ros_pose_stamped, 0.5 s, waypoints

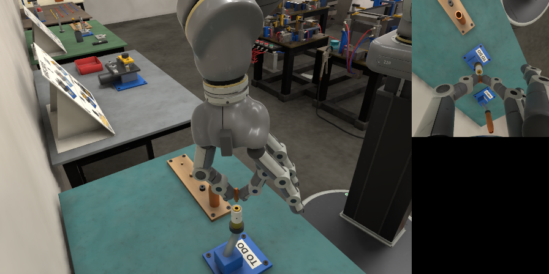R 772 5 206, -5 5 -100, -67 74 7, 3, tips 0 -15 175, 30 95 176, 0 11 178, -30 95 176. Camera 1031 270 561, -50 -66 -55, -77 63 -6
pose: {position: {x: 0.7718, y: 0.0047, z: 0.2057}, orientation: {x: 0.362, y: -0.931, z: -0.033, w: 0.015}}
gripper: {position: 0.0033}
thumb: {thumb_x: 0.0000, thumb_y: -0.0152, thumb_z: 0.1752}
index: {index_x: 0.0303, index_y: 0.0946, index_z: 0.1765}
middle: {middle_x: 0.0000, middle_y: 0.0115, middle_z: 0.1778}
ring: {ring_x: -0.0303, ring_y: 0.0952, ring_z: 0.1763}

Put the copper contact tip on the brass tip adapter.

pose: {position: {x: 0.7715, y: 0.0042, z: 0.1995}, orientation: {x: 0.361, y: -0.932, z: -0.032, w: 0.011}}
gripper: {position: 0.0000}
thumb: {thumb_x: 0.0000, thumb_y: -0.0079, thumb_z: 0.1720}
index: {index_x: 0.0303, index_y: 0.0947, index_z: 0.1757}
middle: {middle_x: 0.0000, middle_y: -0.0020, middle_z: 0.1717}
ring: {ring_x: -0.0303, ring_y: 0.0948, ring_z: 0.1765}
